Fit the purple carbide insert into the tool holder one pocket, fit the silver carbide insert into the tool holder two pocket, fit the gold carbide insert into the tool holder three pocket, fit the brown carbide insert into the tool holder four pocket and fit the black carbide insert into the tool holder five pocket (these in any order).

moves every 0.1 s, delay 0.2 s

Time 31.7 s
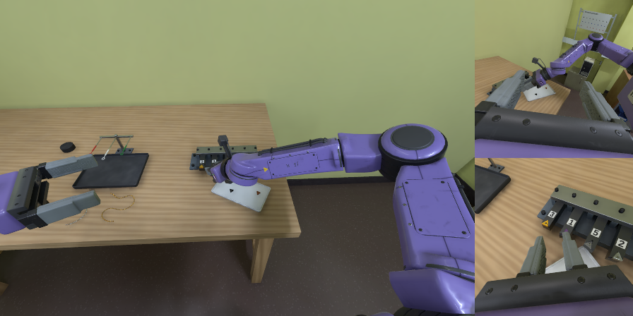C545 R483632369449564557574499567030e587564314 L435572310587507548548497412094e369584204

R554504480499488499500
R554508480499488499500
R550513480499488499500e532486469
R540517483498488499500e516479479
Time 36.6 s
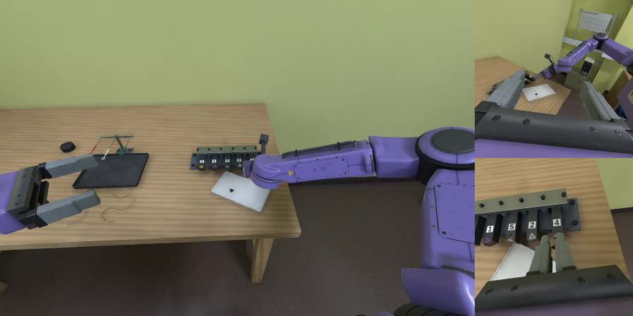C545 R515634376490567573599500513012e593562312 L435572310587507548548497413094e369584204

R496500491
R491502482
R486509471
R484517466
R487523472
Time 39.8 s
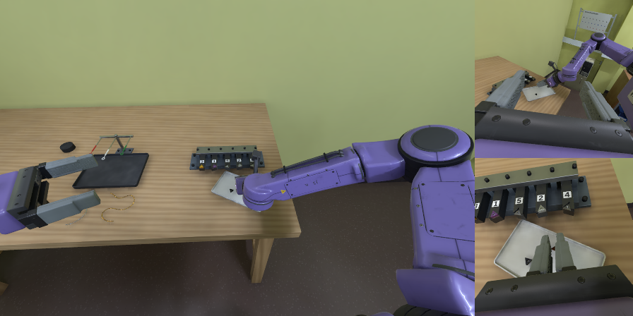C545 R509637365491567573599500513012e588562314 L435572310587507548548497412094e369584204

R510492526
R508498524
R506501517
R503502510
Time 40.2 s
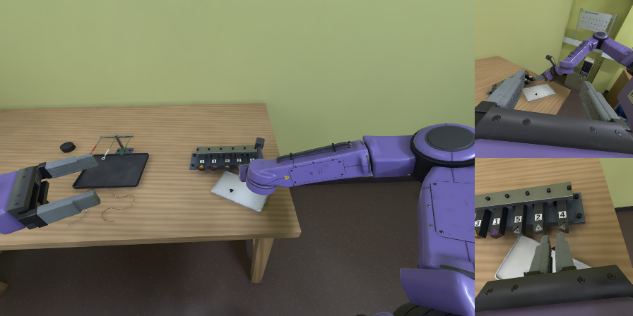C545 R512633373491567573599499513012e590561312 L435572310587507548548497413094e369584204

hold
R501500501
hold
hold
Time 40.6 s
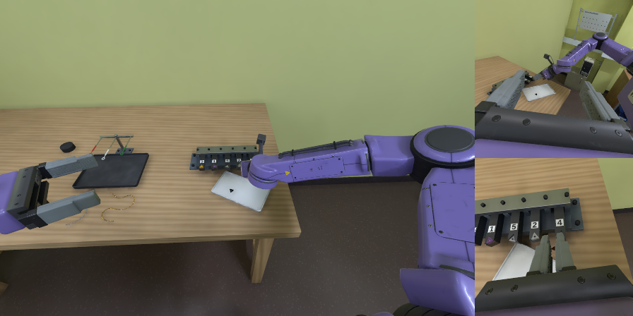C545 R513634376491567573599500513012e591562312 L435572310587507548548497413094e369584204

hold
R502500509500499501500
R503501518
R504502522
R503503517
R502503510
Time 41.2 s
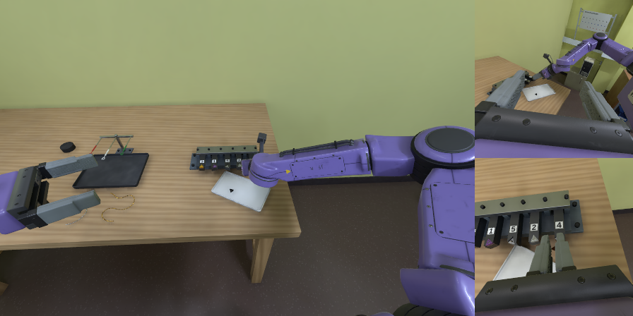C545 R514634380490567573599500514012e591563313 L435572310587507548548497413094e369584204

R500503504
R500504501
R500504500
R500504500
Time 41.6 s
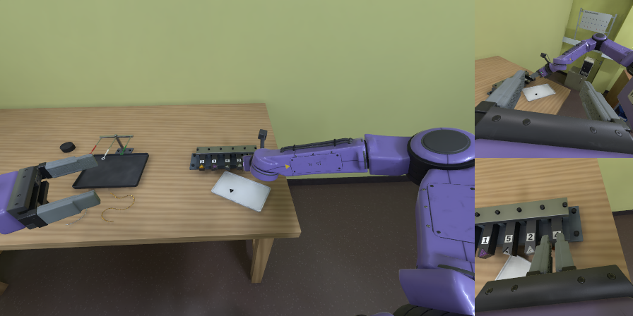C545 R514635383489567573599500514012e591564313 L435572310587507548548497413094e369584204

hold
hold
R500501500500500500510
R500501500500500500507
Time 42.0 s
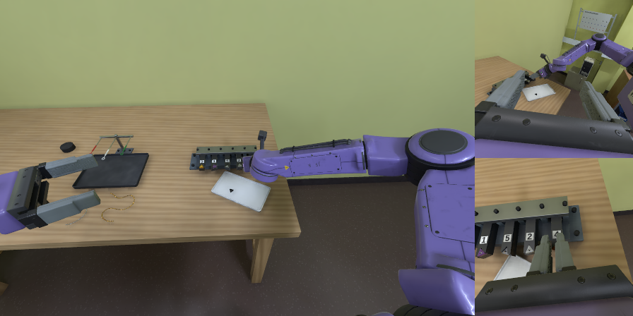C545 R514636383490567573599500514012e590564313 L435572310587507548548497413094e369584204

hold
hold
hold
R500497500
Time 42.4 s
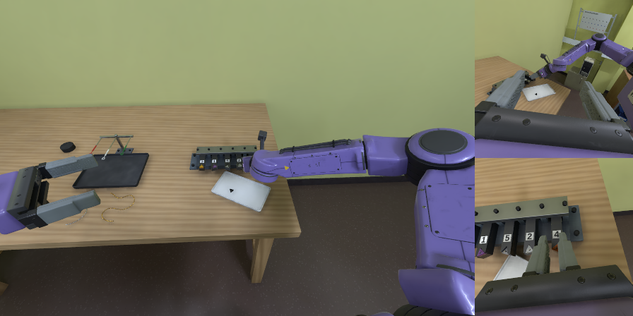C545 R514636383490567574599500514019e590564313 L435572310587507548548497413094e369584204

R499493500
R494493499
R490496498
R490502497
R494507499
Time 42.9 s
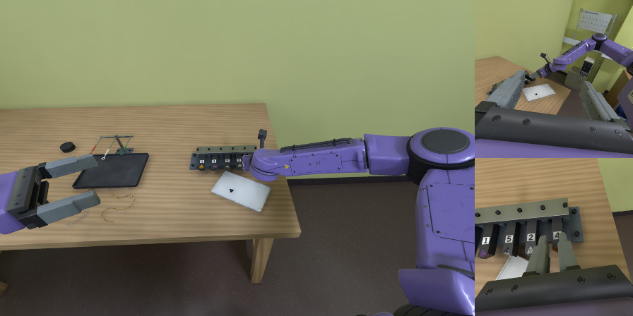C545 R514634383490567573599500514019e590563313 L435572310587507548548497413094e369584204

hold
R500504500
hold
hold
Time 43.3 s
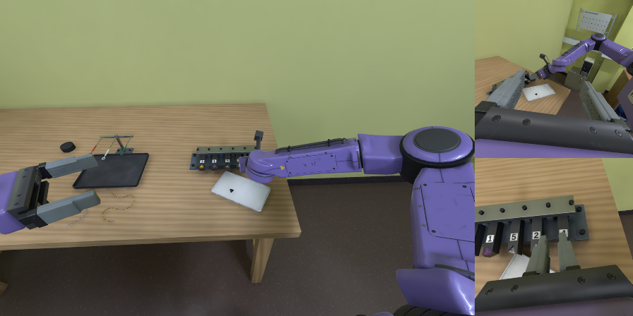C545 R512636383490567574599500514019e588564314 L435572310587507548548497413094e369584204

hold
R500498500499500500511
R500494499
R497492492500499500500
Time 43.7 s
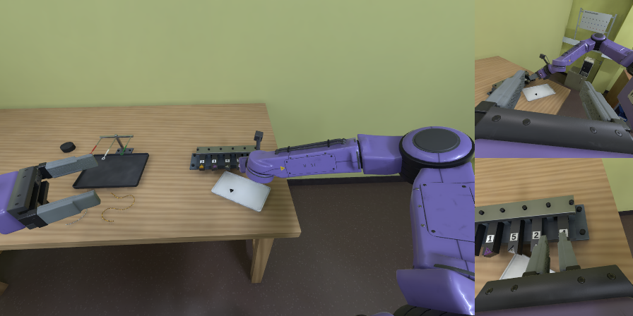C545 R511636382490567574599500514030e588564314 L435572310587507548548497412094e369584204

R491491483501498500500
R481495470501497500500
R473498461501496500500
R467505456501495500500
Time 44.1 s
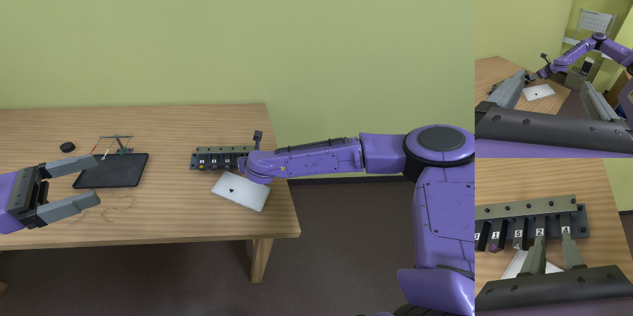C545 R509633378488567574599500516030e588562314 L435572310587507548548497412094e369584204

R467511458501495500500
R473517466501495500500
R481519476501495500500
R490518486501496500500
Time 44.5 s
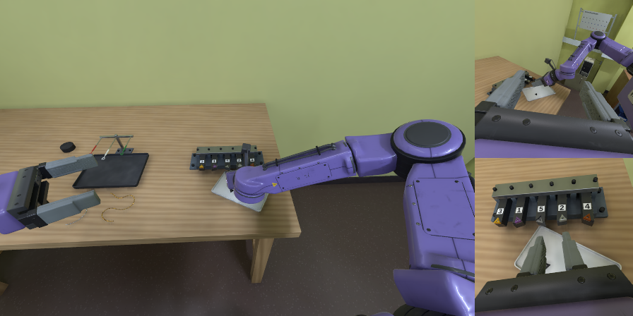C545 R498636364484566574598500521030e581561316 L435572310587507548548497413094e369584204

R495514493501496501500
R498508497
hold
hold
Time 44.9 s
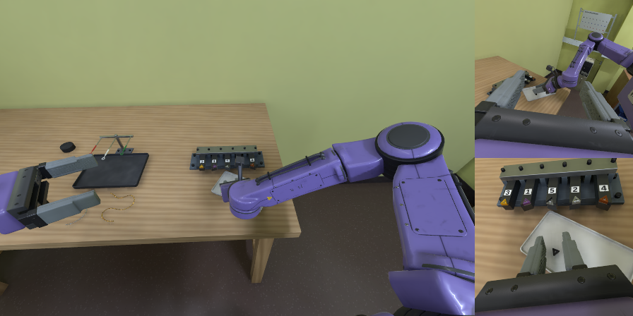C545 R495641360481565574597500525030e579564317 L435572310587507548548497413094e369584204

R500500500
hold
R500501500500500500492
R500505500
R500510500
R501511500
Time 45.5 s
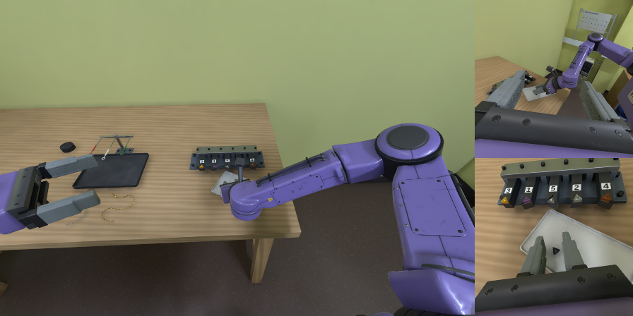C545 R495641360480565574597500526030e579565318 L435572310587507548548497413094e369584204

R501509500
hold
hold
hold
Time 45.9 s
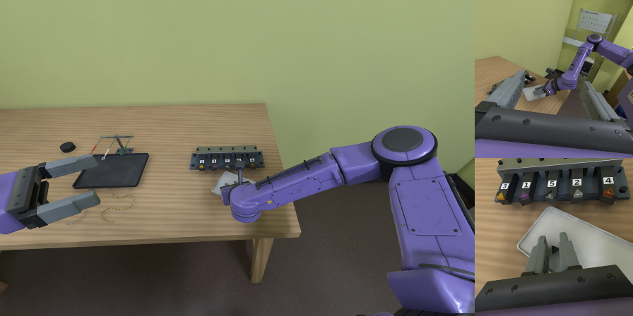C545 R495645360480565574597500526022e579566318 L435572310587507548548497413094e369584204

hold
hold
R500500500500500499478
hold
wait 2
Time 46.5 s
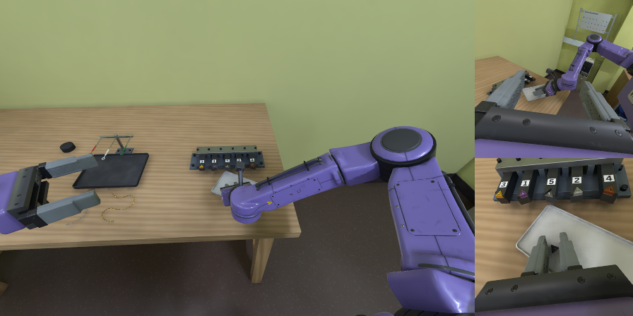C545 R495645360480565574597500526012e578566318 L435572310587507548548497413094e369584204

R500498500
R500493500
R500488500500503500500
R500486500499508500500
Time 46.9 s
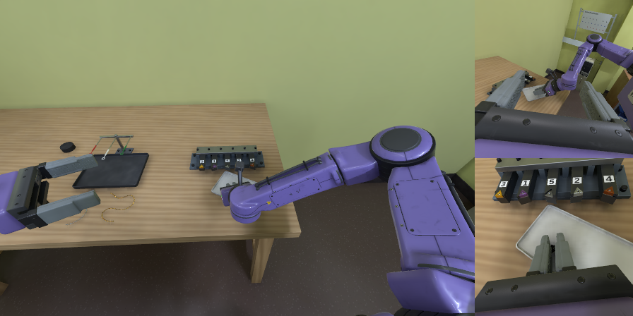C545 R495644360481565574597499526012e578566318 L435572310587507548548497413094e369584204

R500486501499514500500
R500486503500518500500
R501487503500521500500
R501487504500523500500
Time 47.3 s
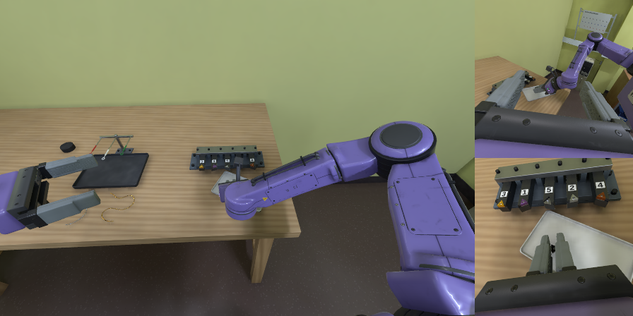C545 R495640360490565575599500513012e574563319 L435572310587507548548497413094e369584204

R500488505500523500500
R500489507500524500500
R499490508500523500500
R498492510500523500500
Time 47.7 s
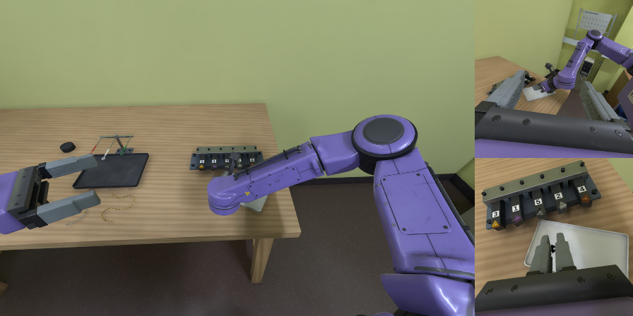C545 R496636362508565575599500490012e567561319 L435572310587507548548497413094e369584204

R498495511500523499500
R498498512500523499500
R497499511500523500500
R497499511500523500500
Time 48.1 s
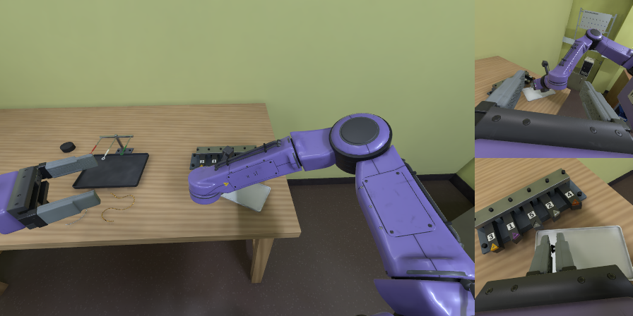C545 R495633366531565569592499460012e553561319 L435572310587507548548497413094e369584204

R497500511501522500500
R497501511500519500500
R498502509500514500500
hold
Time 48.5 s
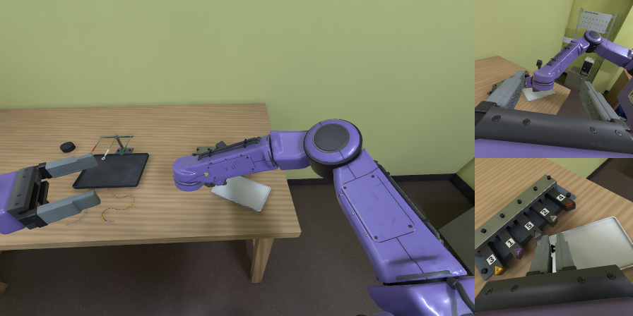C545 R494634370548565559578499437012e542564318 L435572310587507548548497413094e369584204

hold
R500500500
hold
hold
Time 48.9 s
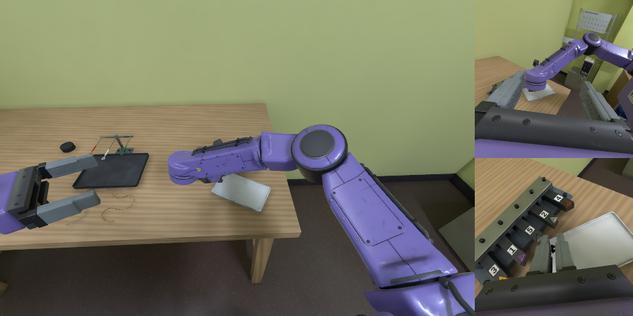C545 R494634371551565556574499433012e540565318 L435572310587507548548497413094e369584204

R500500509
R500500518501500500500
R499500524
R499501524
R499501519
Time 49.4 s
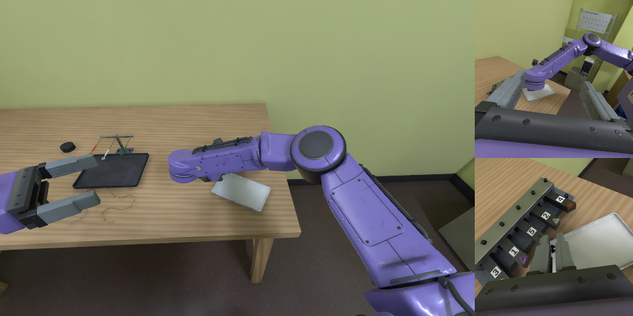C545 R494634375552565556574500432012e538567318 L435572310587507548548497413094e369584204

R499502513
R499503507
R500503503
R500504501
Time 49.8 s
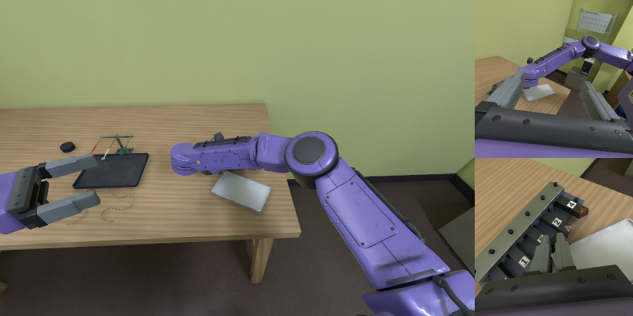C545 R493634381552565556574500432012e537569317 L435572310587507548548497413094e369584204

R500504500
R500504499
R500503500
hold
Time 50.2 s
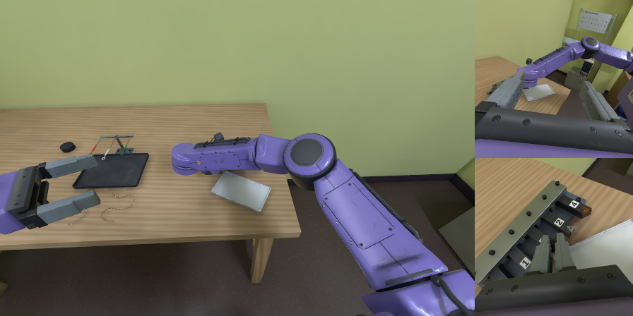C545 R493636381551565556574500432012e536570318 L435572310587507548548497413094e369584204

hold
R500501500499500500510
R500501500499500500507
hold
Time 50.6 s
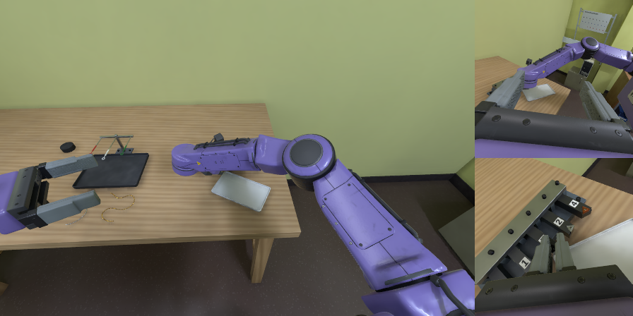C545 R493636381551565556574500433012e536570318 L435572310587507548548497413094e369584204

hold
R500499500
R500494500
R502493498
R506494494
R508500492
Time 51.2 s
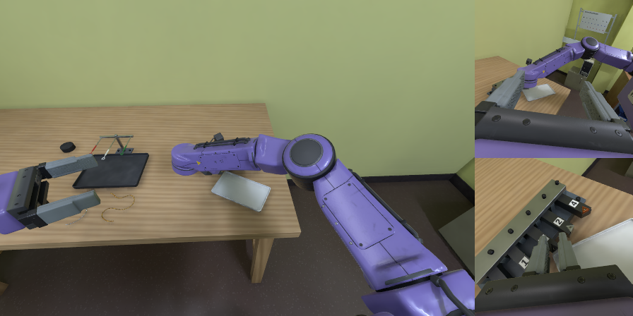C545 R493635381551565556574500433019e537569317 L435572310587507548548497413094e369584204

R506505495
R503507498
hold
hold
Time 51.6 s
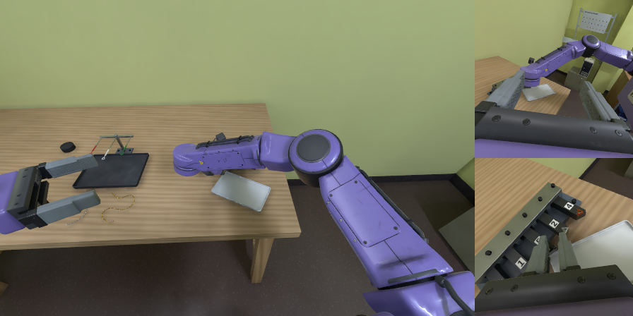C545 R495635379551565556574500433019e539569318 L435572310587507548548497412094e369584204

hold
R500498500
R500493499500499500500
R501483497500496500500
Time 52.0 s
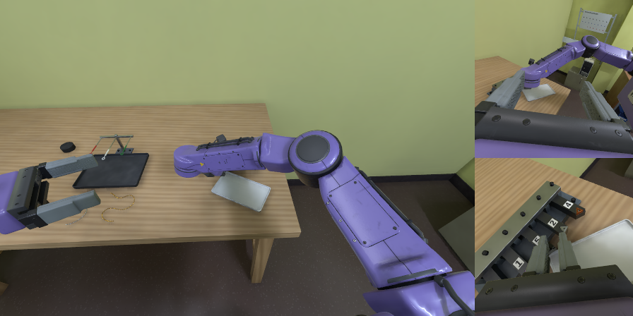C545 R495636379552565556574500432019e539569318 L435572310587507548548497412094e369584204

R504475492500492500540
R509473482500487500540
R514476472501484500540
R517480465501482500535
